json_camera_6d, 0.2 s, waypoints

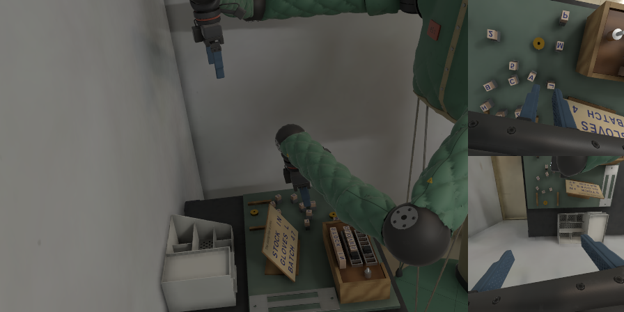R -49 -242 1268, 13 85 51, 21 48 -85, 110. L 215 128 1399, 28 83 48, -6 52 -85, 22. Camera 961, -13 -85 -51
{"right": {"position": [-0.049, -0.242, 1.268], "rotation": [0.968, -0.223, 0.119, 0.215, 0.478, -0.852], "gripper": 0.110}, "left": {"position": [0.215, 0.128, 1.399], "rotation": [0.959, -0.208, -0.192, -0.058, 0.518, -0.854], "gripper": 0.022}}

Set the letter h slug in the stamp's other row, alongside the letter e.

{"right": {"position": [-0.049, -0.241, 1.268], "rotation": [0.967, -0.224, 0.120, 0.216, 0.477, -0.852], "gripper": 0.110}, "left": {"position": [0.187, 0.114, 1.448], "rotation": [0.844, -0.017, -0.536, -0.456, 0.504, -0.733], "gripper": 0.022}}
